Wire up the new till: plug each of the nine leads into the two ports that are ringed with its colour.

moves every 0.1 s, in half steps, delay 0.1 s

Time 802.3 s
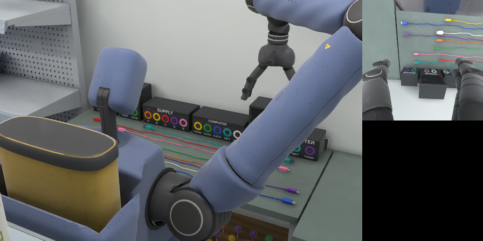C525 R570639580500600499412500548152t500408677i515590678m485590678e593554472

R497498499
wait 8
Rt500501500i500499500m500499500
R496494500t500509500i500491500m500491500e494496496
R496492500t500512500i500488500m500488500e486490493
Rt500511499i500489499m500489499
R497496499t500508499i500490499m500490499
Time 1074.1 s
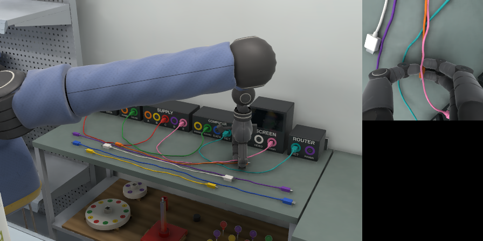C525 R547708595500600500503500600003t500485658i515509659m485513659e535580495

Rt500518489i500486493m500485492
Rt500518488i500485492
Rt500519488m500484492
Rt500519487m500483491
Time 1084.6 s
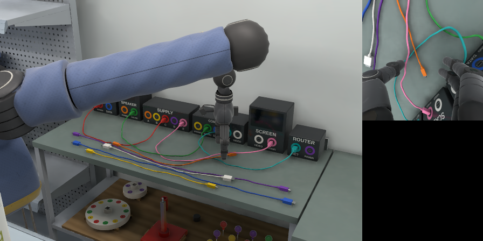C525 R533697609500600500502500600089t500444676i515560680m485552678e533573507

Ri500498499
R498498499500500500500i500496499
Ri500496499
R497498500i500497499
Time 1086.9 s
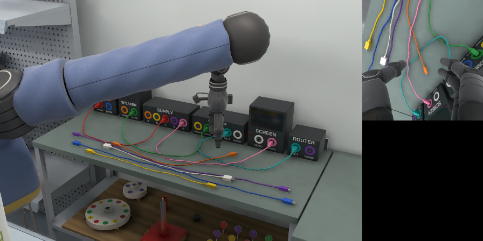C525 R526685606500600500498500600073t500451675i515548676m485547676e532567503

R449496513500462500500t500512488i500488489m500489490
R449498513500462500500i500489493m500489494e493490527
R451498514500460500500i500490498m500490498
R449496513500460500500t500503499i500494499m500494499
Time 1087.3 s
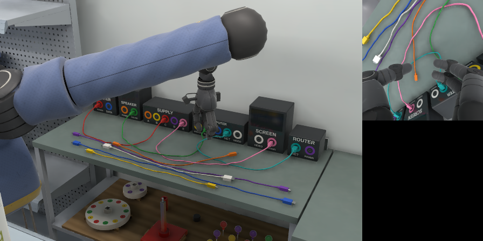C525 R516685609500600500470500595041t500467660i515531661m485531661e531565507

R449496513500460500500t500503500i500494500m500494500
R449496513500462500500t500506501i500496500
R451498514500462500500t500504499i500499499m500499499
R449498513500460500500t500510496i500493497m500493497e492490526
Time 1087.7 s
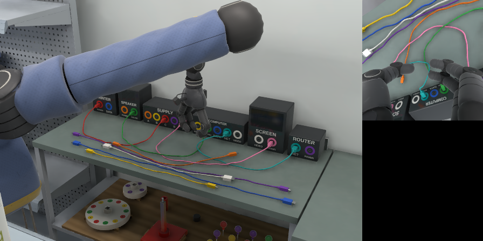C525 R506685612500600500444500583029t500472659i515523660m485523660e529563513

R449496513500460500500t500501500i500499500m500499500
R449496513500462500500t500505498i500494498m500494498
R449498513500462500500t500499502i500502501m500503501
R450498512500462500500m500503501
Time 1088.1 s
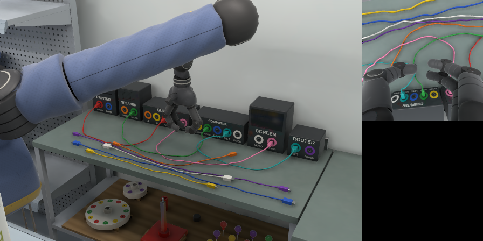C525 R496685615501600500422500563019t500477657i515519659m485519659e527561519

R449498513500462500500e491494530
R449498513500460500500e489488529
R449496513500460500500
R449496513500462500500
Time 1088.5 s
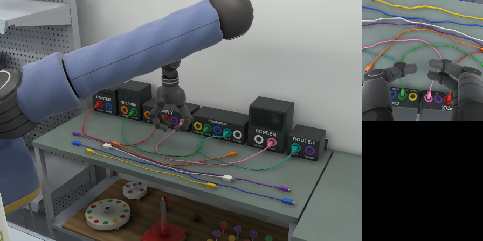C525 R486685618501600500408501538022t500477658i515521660m485522660e525558525

R449496513500462500500
R449498513500460500500
R449498513500460500500
R449498513500462500500e484490533
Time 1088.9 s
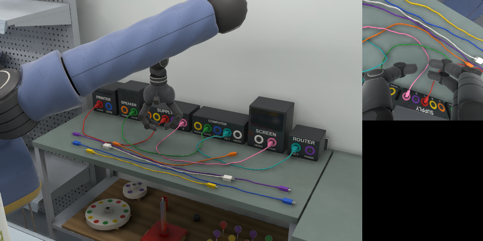C525 R476685621501600500401501510022t500477658i515521660m485522660e522557533

R449496513500462500500
R449496513500462500500
R449496513500460500500
R452498513500462500500
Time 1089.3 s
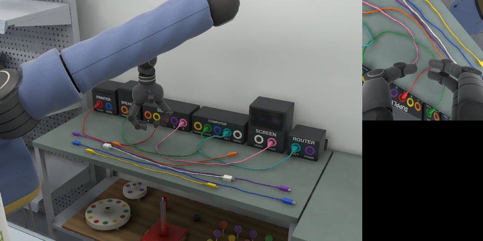C525 R466684624501600500402501481022t500477658i515521660m485522660e518554540

R449498513500462500500
R449500513500462500500e480494535
R448502512500460500500e479492537
R446504514500460500500
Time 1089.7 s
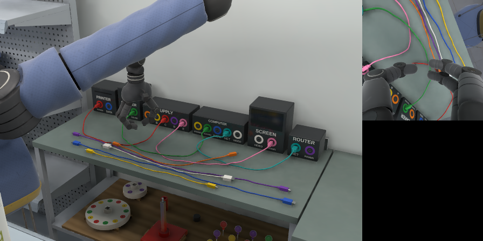C525 R456685627501600500411501454022t500477658i515521660m485522660e514552548

R444512514500462500500
R440526516500462500500
R434540517500464500500
R434554517500468500500e473532564
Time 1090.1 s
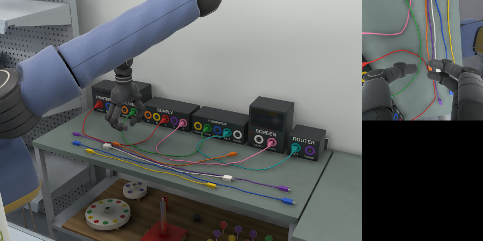C525 R444688630500600500428501431022t500477658i515521660m485522660e509553558

R443556516500474500500e474534558
R464536509e487526532
R486510502502496501500
hold
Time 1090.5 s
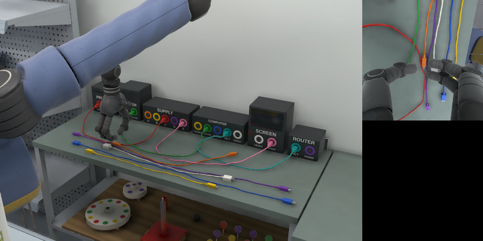C525 R433699634501600500442500419022t500477658i515521660m485522660e503558571

hold
R512508489500494500500
R525520481498488499500
R525528481500488500500
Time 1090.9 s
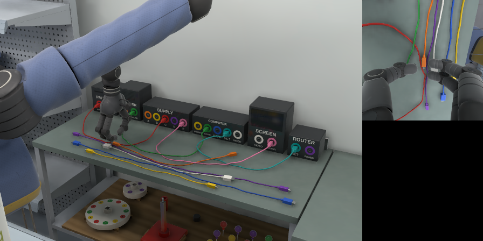C525 R434699633500600500443500418022t500477658i515521660m485522660e504559569

R518528485500492500500
R505524493
R492518504
R480510511
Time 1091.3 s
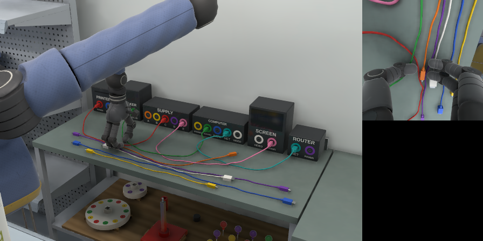C525 R438705630500600500449500414022t500477658i515521660m485522660e507563567

R478502511e485504521
R483500507
Ri500501501
hold
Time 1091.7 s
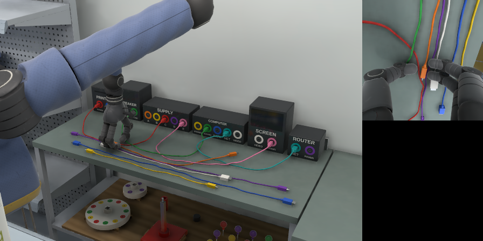C525 R435707632500600500449500414022t500477658i515521660m485522660e504563571

hold
Rm500501501
R497498500
R496498499500502500500
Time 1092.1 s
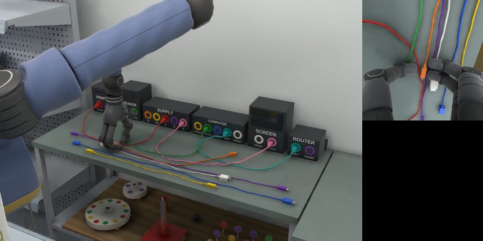C525 R435707632500600500449500414022t500477659i515521660m485522660e504564571

R493498500500506500500
R490500500500506500500
hold
R497498500501502498500
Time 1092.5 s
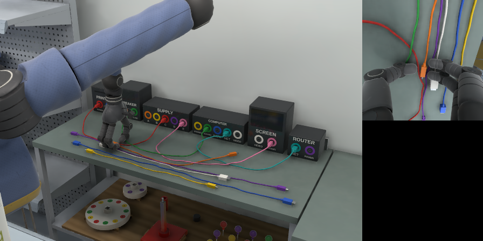C525 R434707632499600500446500416022t500477659i515522660m485522660e504564571

hold
hold
hold
Rt500505500i500495500m500495500
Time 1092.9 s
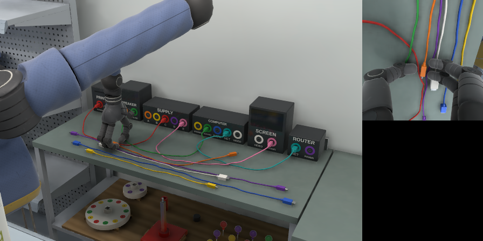C525 R434707632500600500446500416023t500477659i515522660m485522660e504564571

hold
Rt500505500i500495500m500495500
Rt500503500i500495500m500495500
Rt500503500i500495500m500495500
